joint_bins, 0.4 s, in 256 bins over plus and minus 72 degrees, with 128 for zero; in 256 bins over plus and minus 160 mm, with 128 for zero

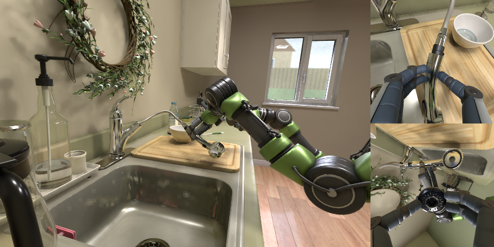R joints 12 11 123 45 -42 -147, 644 -159 350, 60 78 -14, -75 49 -45, 39, tips 0 -28 128, 12 29 131, -12 29 131. L joints -18 48 80 42 -89 88, 764 -82 290, 61 -24 -76, -34 -94 2, 20, tips 0 19 144, 12 -18 146, -12 -19 147. Torso joints 496. Camera 538 607 468, 36 -91 -18, -93 -37 4

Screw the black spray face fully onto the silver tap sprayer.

122 130 123 124 132 127 50 128 128 128 128 128 128 128 128 128 135 144 104 144 117 104 11 128 128 129 128 128 128 128 129 127 128
